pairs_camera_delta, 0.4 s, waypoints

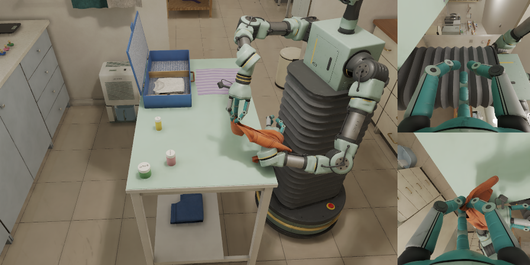R 143 -58 1288, -18 91 38, 85 -5 52, 0, tips 0 -3 147, 1 10 146, -11 2 149. L 348 -56 1479, 26 -66 70, -49 -72 -49, 15, tips 0 16 147, 14 -8 147, -13 -8 146. Base. Camera 1855, -1 -75 -66

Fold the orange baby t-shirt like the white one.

R: position x=+17 y=+24 z=+17 rotation rx=+0.0 ry=+0.0 rz=+0.0 grip=+49 thumb thumb_x=+0 thumb_y=+30 thumb_z=-24 index index_x=-30 index_y=-27 index_z=-34 middle middle_x=+42 middle_y=-20 middle_z=-40 | L: position x=+42 y=-3 z=-15 rotation rx=+3.3 ry=+6.6 rz=+4.1 thumb thumb_x=+0 thumb_y=+0 thumb_z=+0 index index_x=+0 index_y=+0 index_z=+0 middle middle_x=+0 middle_y=+0 middle_z=+0 | base forward=+0 left=+0 turn_left=+0.0
